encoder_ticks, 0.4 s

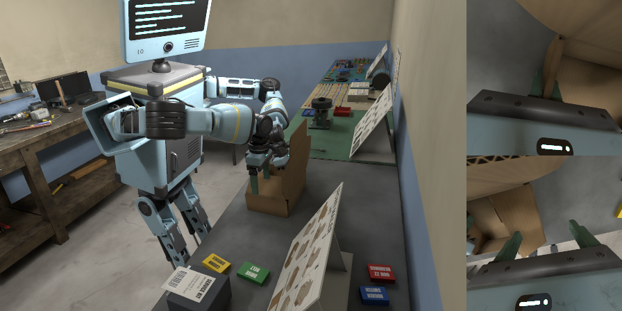R joints 116 28 -115 100 -78 71 -111, 449 -122 1022, 0 0 -100, -2 -100 0, 94. L joints 93 32 -108 103 -125 66 -98, 490 131 901, 38 -1 -93, -2 -100 0, 9. Torso joints 507. Base. Camera 780 -952 1548, -41 81 -42, 90 42 -9
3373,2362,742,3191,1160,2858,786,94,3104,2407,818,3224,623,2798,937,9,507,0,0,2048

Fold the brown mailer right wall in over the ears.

3306,2294,729,3147,1110,2812,827,94,3100,2405,814,3226,600,2799,956,0,506,0,0,2048
